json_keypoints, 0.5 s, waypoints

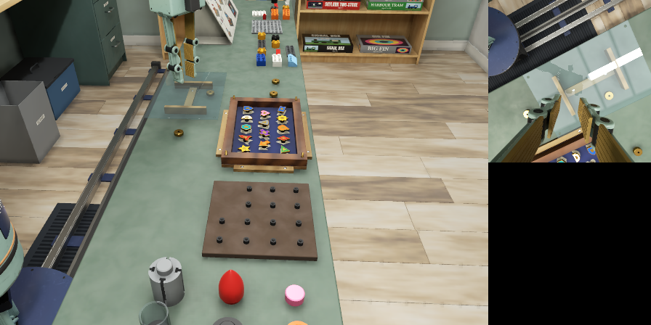R 664 80 123, 0 -1 -100, 93 37 -1, 36. Base. Camera 277 -908 589, 40 69 -60, 86 -50 0
{"arm": {"points": [664.1, 81.9, 243.4, 637.8, 69.8, 123.6, 690.0, 90.8, 123.2]}, "base": [0.0, 0.0, 0.000]}

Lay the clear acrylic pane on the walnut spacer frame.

{"arm": {"points": [664.0, 80.5, 243.1, 637.9, 70.1, 123.1, 690.4, 90.4, 123.1]}, "base": [-49.9, -76.7, 0.191]}
